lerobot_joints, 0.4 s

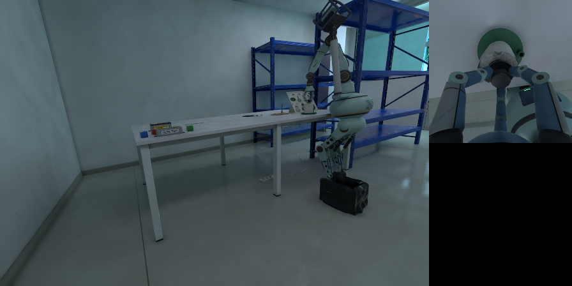R joints -25 6 142 -9 24 165, 241 123 901, -1 0 -100, -66 -75 1, 34, tips 0 -25 146, 22 13 147, -21 14 146. Torso joints 257. Base. Camera -1088 1964 947, 88 -43 -22, -45 -89 -7
{"j1.pos": -25.4, "j2.pos": 6.2, "j3.pos": 142.5, "j4.pos": -9.2, "j5.pos": 24.3, "j6.pos": 164.8, "grip.pos": 24, "thumb_x.pos": 0.0, "thumb_y.pos": -24.7, "thumb_z.pos": 146.5, "index_x.pos": 21.7, "index_y.pos": 13.0, "index_z.pos": 146.7, "middle_x.pos": -21.3, "middle_y.pos": 13.6, "middle_z.pos": 146.2, "t1.pos": 256.6, "forward.pos": 0.0, "left.pos": 0.0, "turn_left.pos": 0.0}

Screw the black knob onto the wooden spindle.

{"j1.pos": -25.6, "j2.pos": 5.9, "j3.pos": 142.8, "j4.pos": -9.9, "j5.pos": 24.1, "j6.pos": 141.6, "grip.pos": 28, "thumb_x.pos": 0.0, "thumb_y.pos": -27.7, "thumb_z.pos": 146.4, "index_x.pos": 24.1, "index_y.pos": 13.6, "index_z.pos": 146.6, "middle_x.pos": -23.3, "middle_y.pos": 15.5, "middle_z.pos": 146.1, "t1.pos": 256.6, "forward.pos": 0.0, "left.pos": 0.2, "turn_left.pos": 0.0}
